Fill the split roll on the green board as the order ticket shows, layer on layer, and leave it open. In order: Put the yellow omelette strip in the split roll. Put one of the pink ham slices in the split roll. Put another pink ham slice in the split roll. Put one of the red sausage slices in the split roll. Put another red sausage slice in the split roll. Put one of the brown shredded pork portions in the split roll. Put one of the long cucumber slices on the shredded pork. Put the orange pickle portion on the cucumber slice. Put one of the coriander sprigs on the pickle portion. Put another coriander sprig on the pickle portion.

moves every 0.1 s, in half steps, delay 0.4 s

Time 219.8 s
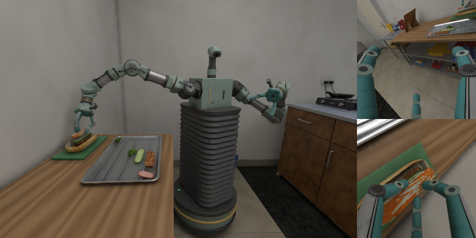C514 R369572466501582443414471457033t500474647i518511645m477514646e429489516 L620533486429527435431488571142t500582647i571459647m429459647e681572564

hold
Rt500503499m502496499
Rt500501500m501498500
Rt500499500i501500500m499500500
Rt500498500i502501500m498501500
Rt500497499i504502500m497502499
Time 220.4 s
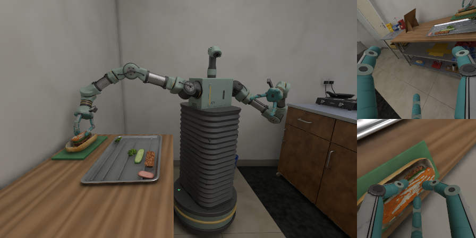C514 R368575466502582443415471456033t500474647i518511645m477514646e428494516 L620533486429527435430488571142t500582647i571459647m429459647e681572565

Rt500496499i504503500m497502499
Rt500496500i506504501m497501500
Ri506504501
R502494502i505503501
R504472504i503502501
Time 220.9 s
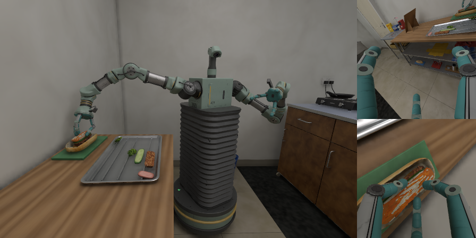C514 R368575466502582443415471456038t500471647i520511645m475516646e428494516 L620533486429527435430488571142t500582647i571459647m429459647e681572565

R509448509t500503500i499499501m502498500
R528430521502500500500t500504499i497498500m504497499
R550430538504500500500t500503500i498499500m502498500
R577456553506500501500t500503499i497498499m503498499
R592486562508498499500t500500501i500500501m500500501
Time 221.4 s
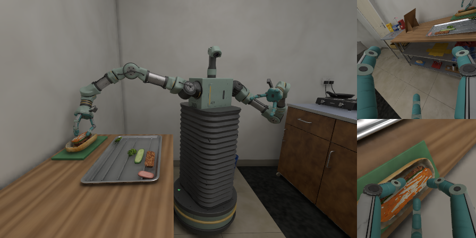C514 R368574466502582443415471456048t500467647i527516646m472517646e428493516 L620533486429527435430488571142t500582647i571459647m429459647e681572565

R601512567508498499500t500499500e540426535
R601522569508498499500i501501501e536438538
R601526571508498499500e534446540
R601526571510498499500e530454535
R597530567510498499500
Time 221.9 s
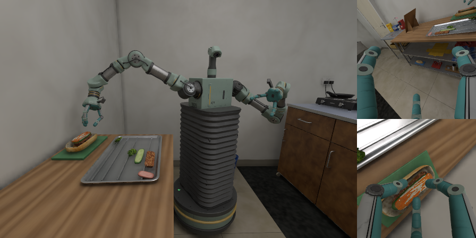C514 R380563474501584446415472455040t500472646i524514646m476514646e436475520 L621533486429527435430488571142t500582647i571459647m429459647e681572565

R588534560508500499500
R569540548506500499500
R547540533504500498500
R524528519
R511514509
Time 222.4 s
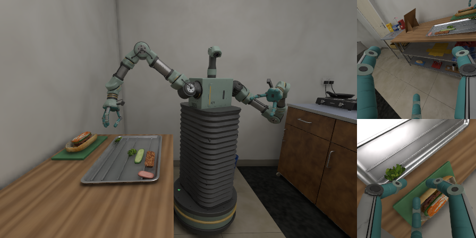C514 R402569488501588452416475453043t500470646i525515647m475515647e443463528 L620533486429527435430488571142t500582647i571459647m429459647e681572564

hold
hold
hold
R489486495500510500500t500496500i504502500m496502500
R477474489500520500500t500488500i511506500m489506500
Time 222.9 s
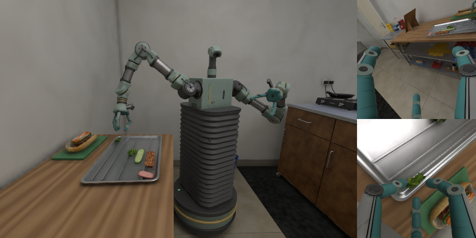C514 R412577495502589454415477452043t500470646i525515647m475515647e442463534 L620533486429527435430488571142t500582647i571459647m429459647e681572564

R464464480500532502500t500484500i514508500m486508500
R456460477498538502500
R451458472498544502500
R449460472496546500500
R449462470498548502500
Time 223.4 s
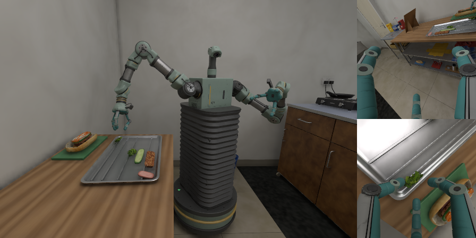C514 R409575494499589455412478458056t500463647i531518647m469518647e443462533 L620533486429527435430488571142t500582647i571459647m429459647e681572564

R453464473498548502500
R460470476498548502500
R470474481498548502500
R481482486498546502500
R489488491498546502500
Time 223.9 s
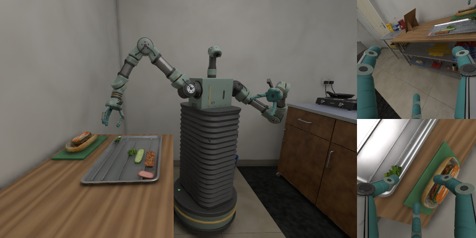C514 R398567487483589457403476489075t500454646i539523647m461523647e448458525 L620533486429527435430488571142t500582647i571459647m429459647e681572564

R501494494498548502500
R508500497498548504500
R520508502498546502500e480500574
R529512509500542502500e458514610
R537518514500542500500e452528605
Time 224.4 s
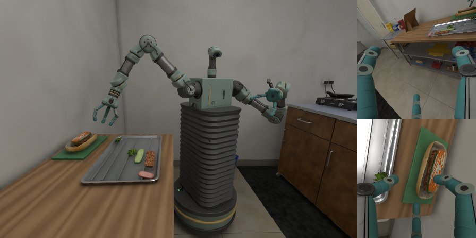C514 R392563483468588464406475524075t500454646i540523647m461523647e452456516 L620533486429527435430488571142t500582647i571459647m429459647e681572564

R544522517500544502500e458532570
R550528518500548504500e464536538
R557532516500548504500
R558534518500548504500
R556534520500546504500
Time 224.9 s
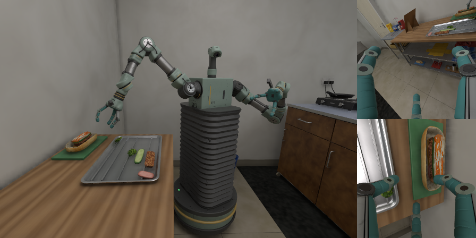C514 R397566485457587477420475554075t500454646i540523647m461523647e448457530 L620533487429527435431488571142t500582647i571459647m429459647e681572564

R548532519500540502500
R540528516500532502500
R527520513500522500500
hold
R504502504500504500500
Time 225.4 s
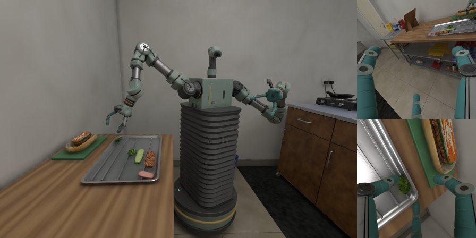C514 R409573488449586493444473578075t500454646i540523647m461523647e442464533 L620534486429527435430488571142t500582647i571459647m429459647e681572564

hold
hold
hold
hold
hold
hold
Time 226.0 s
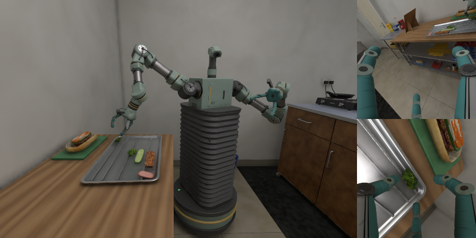C514 R413577490448586499454473585075t500454646i540523647m461523647e439467529 L620533486429527435430488571142t500582647i571459647m429459647e681572564

hold
R490512501500508502500
R478524502502516504500
R472534501502520504500
R470534499502520504500
R474532499502518504500
R480530502502514504500
R488524503502510502500
R494518503
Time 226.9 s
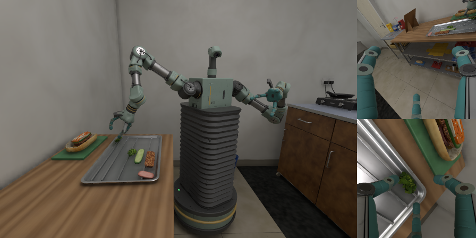C514 R410581490447585504462472588075t500454646i540523647m461523647e437471525 L620533486429527435430488571142t500582647i571459647m429459647e681572564

R498510502
R500504502
hold
Rt500504500i496498500m504498500
Rt500512500i489494500m510494500
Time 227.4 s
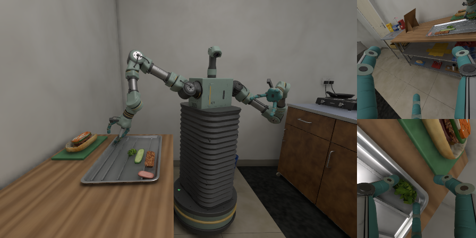C514 R406587490446584510470470591075t500454646i540523647m461523647e434477520 L620533486429527435430488571142t500582647i571459647m429459647e681572564

Rt500512500m510494500
Rt500501500m501499500
Rt500502499i499499498m504496498
Rm504495498
R500496502t500506499i499499499m507494499
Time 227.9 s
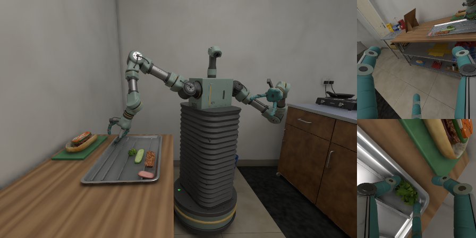C514 R406588490446584510470470591066t500458647i534520647m464522647e434478519 L620533486429527435430488571142t500582647i571459647m429459647e681572564

R500490502m506495499
R500480502
R500464502
R502450502
R502440504
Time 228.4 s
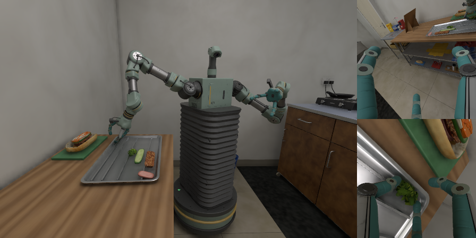C514 R406588490446584510470470591061t500459647i530517646m466521647e434478519 L620533486429527435430488571142t500582647i571459647m429459647e681572564

R502440504m503494499
R502456504
hold
hold
hold
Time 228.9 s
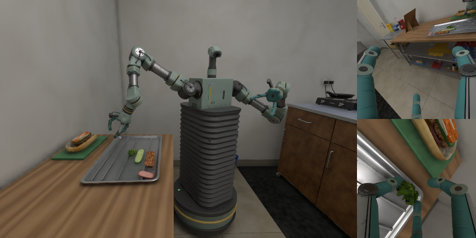C514 R406579490446584510470470591058t500460647i528516646m467521646e437472522 L620533486429527435430488571142t500582647i571459647m429459647e681572564

R500498502 B499500499
B495500489
B487501472
B479503457
B476503453
B480502460
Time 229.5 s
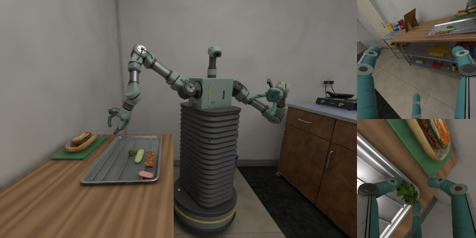C514 R406575490446584510470470591058t500460647i528516646m466520646e439468525 L620534486429527435431488571142t500582647i571459647m429459647e681572564

B489501477
hold
hold
hold
hold
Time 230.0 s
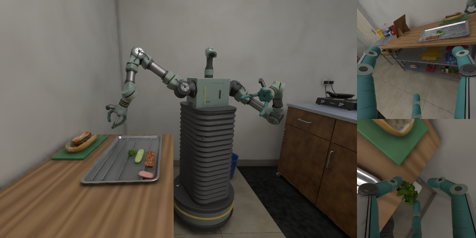C514 R393575521448584517483471594058t500460647i528516646m466519646e431468550 L605533489421527445441489580142t500582647i571459647m429459647e676572557

hold
hold
Rt500504499m504497499
hold
hold
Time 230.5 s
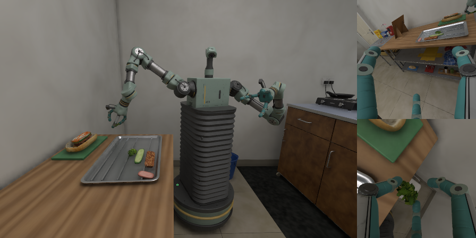C514 R393575521448584518484470594058t500460647i528516646m466519646e430469551 L604534486420527446442488580142t500582647i571459647m429459647e676572555

hold
hold
R490490483500496504500
R476480461501492508500
R463472436501488510500
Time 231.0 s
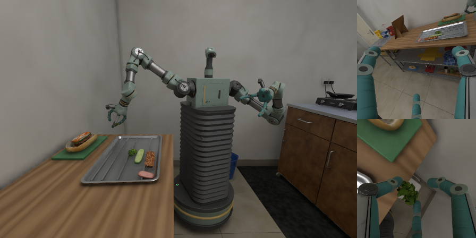C514 R393575522448584518484470594057t500461646i528516646m467520646e430469551 L604534487420527446442488580142t500582647i571459647m429459647e676572556

R454466421500486514500
R447462410500484516500
R444460405500482516500
R442458403498482516500
R444458403498482518500
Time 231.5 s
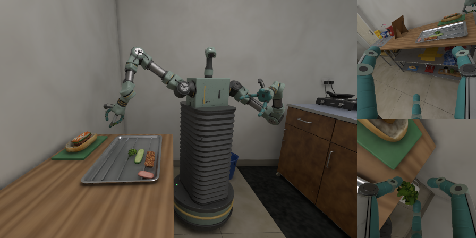C514 R389573516445582516481469593057t500461646i528516646m467520646e430469548 L604533487420527446442488580142t500582647i571459647m429459647e676572556

R444460403498482518500
R444464403498482518500
R447480412498482516500
R456500425496484514500
R469520448497488510500
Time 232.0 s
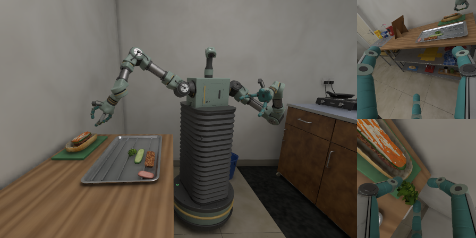C514 R376565495434575509474466590057t500461646i528516646m467520646e430471537 L604533487420527446442488580142t500582647i571459647m429459647e676572556

R483530472
R493524489
R500510498500498502500
R502500502
hold
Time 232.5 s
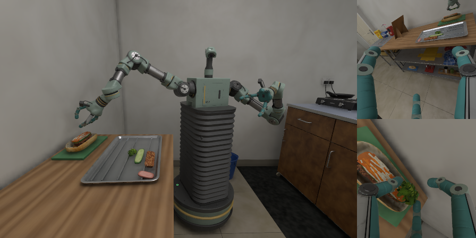C514 R365563477426567500467464587057t500461646i528516646m467520646e428478528 L604533487420527446442488580142t500582647i571459647m429459647e676572556

hold
R505510513
R510522521
R510526521
R506520515500502500500t500503500m502497500
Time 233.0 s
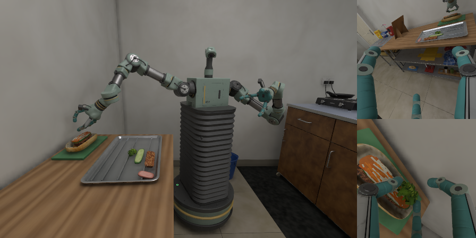C514 R364566475425566499466463587057t500461646i528516646m467520646e427481526 L604533487420527446442488580142t500582647i571459647m429459647e676572556

Rt500501500m501499500
Rt500499500i501500500m499500500
R500498502t500498500i502501500m498501500
Rt500496500i504502500m497502500
Rt500496500i504503500m496502500
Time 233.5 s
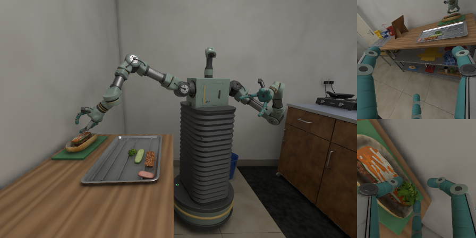C514 R365570478425566499466463587057t500461646i528516646m467520646e426482527 L604533487420527446442488580142t500582647i571459647m429459647e676572556

Rt500494500i509505501m495502500
Rt500497500i508505501m497501500
hold
Rm499500500
R502492502
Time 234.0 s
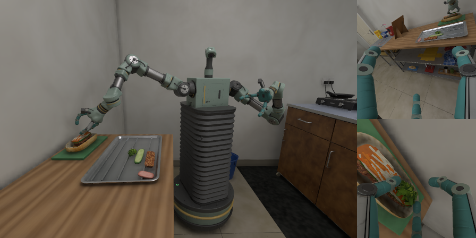C514 R365571478425566499467463587065t500457647i531518646m464522647e426483526 L604533487420527446442488580142t500582647i571459647m429459647e676572556

R508470499500496500500
R517444494500492500500t500504500i496498500m504498500
R536432482500480498500t500512500i490494500m510494500
R558438468502470496500t500512500i490494500m510494500
R575460458505460494500t500502500i498499500m501499500
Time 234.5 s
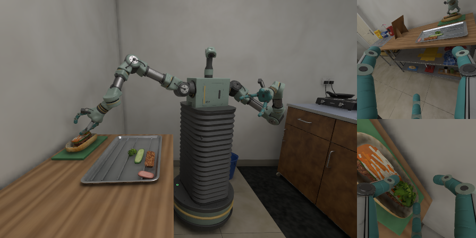C514 R365571478425566499467463587075t500454647i539523647m461523646e426483526 L604533487420527446442488580142t500582647i571459647m429459647e676572556

R582482453507456493500t500504499i495497499m505497499
R584502453507454493500t500504500i496498500m503498500
R584512453507454493500t500504499i496498499m504498499
R585516455507454495500t500503499i496498499m504498499
R587516459507454495500t500501500i498499500m501499500
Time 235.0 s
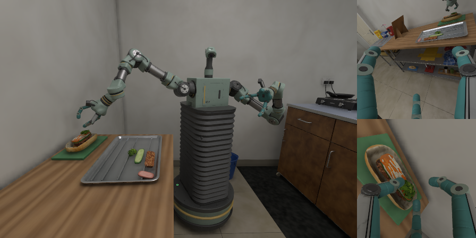C514 R374560472427568488453463580055t500465647i531518647m469518647e430473530 L604533487420527446442488580142t500582647i571459647m429459647e676572556

R588518465507454495500t500502500i496498499m503498500
R590518470507454495500t500500501i499499500m500500501
R591518474508454497500t500502500i497498499m503498499
R593518478508454499500t500499501i502501501m499501501
R596518482508454499500
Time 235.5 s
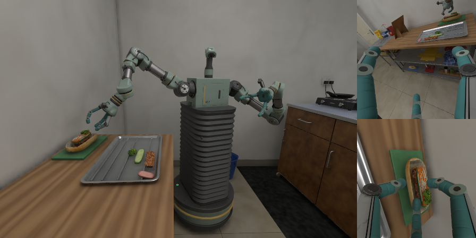C514 R392563461438572469427462557046t500468646i526515646m473516646e431472531 L604533487420527446442488580142t500582647i571459647m429459647e676572556

R598518489508454499500
R597518492508454499500
R597520494508456499500
R595524494508456499500
R591528496508458501500
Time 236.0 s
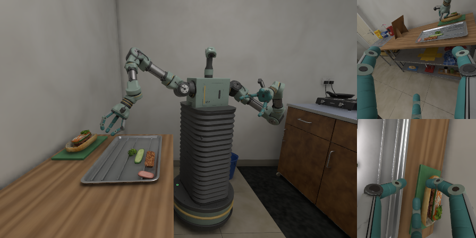C514 R412567454453576455412461526045t500469647i526515646m474515647e431473529 L604533487420527446442488580142t500582647i571459647m429459647e676572556

R575534496506464501500
R557536498504474500500
R532528499
R514512502502494500500
hold
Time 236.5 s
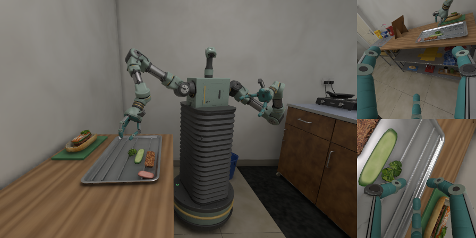C514 R434573451470579447409460493046t500468647i527515647m473516647e430475526 L604533487420527446442488580142t500582647i571459647m429459647e676572556

hold
hold
R497510488500496500500t500501500i499499500m501499500
R497524475500492502500t500504499i495497499m505497499
R496536467500490502500t500501500i499500500m501499500
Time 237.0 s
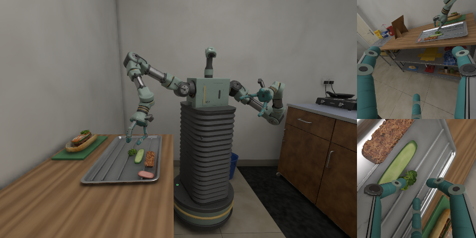C514 R441578450476580445410460481046t500468647i527515647m473516647e429479523 L604533487420527446442488580142t500582647i571459647m429459647e676572556

R496538467500490502500t500501500
R495534471500492500500
R496528477500494500500i501500500
R498524486500496500500
R501520494
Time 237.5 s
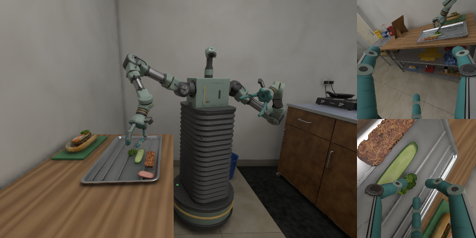C514 R441582447477580445411460478040t500471646i524514646m476514647e428483520 L604533487420527446442488580142t500582647i571459647m429459647e676572556

R500512500
hold
Rt500498501
Rt500502501i497498500m504498500
Rt500508501i491495500m505497500
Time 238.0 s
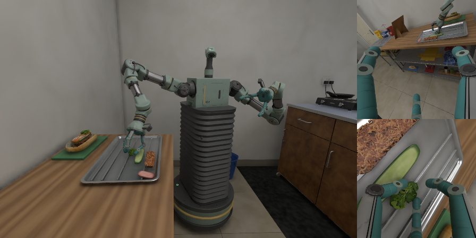C514 R440589442480580444412460474042t500472646i525515646m474515647e426491517 L604533487420527446442488580142t500582647i571459647m429459647e676572556

Rt500504501
Rt500505500i496498500m505497500
Rt500503500i497498500m505497500
Rt500503499i497499499m503498499
R502494504t500504498i495497498m504498498
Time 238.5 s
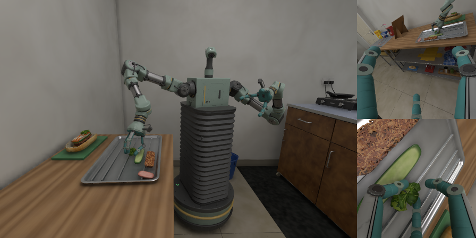C514 R440590442480581444412460473035t500475647i523513647m477513647e426492516 L604534487420527446442488580142t500582647i571459647m429459647e676572556

R502488502t500502499i498499499m503498499
R500480502t500503499i497498499m504498499
R500464502e516464500
R502450504t500498501i502501501m499501501
R502440504
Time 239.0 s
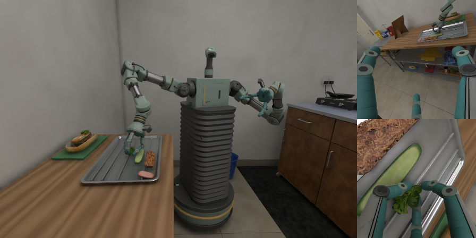C514 R440590442480580444412460474021t500481646i516509646m483510646e426492516 L604533487420527446442488580142t500582647i571459647m429459647e676572556

R502438502
R502454502
hold
hold
hold
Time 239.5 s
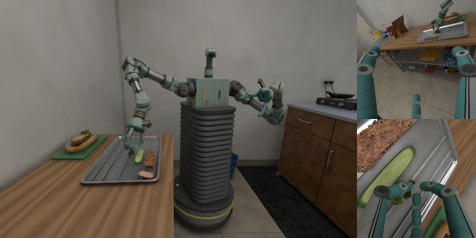C514 R440583442480580444412460474019t500482646i515509646m485509646e429484518 L604533487420527446442488580142t500582647i571459647m429459647e676572556

hold
R495498511496496498500t500491500i508505500m492504500
R491500523493492493500t500488500i511506500m489506500
R488502533489488487500t500489500
R488504539488486485500e454538575
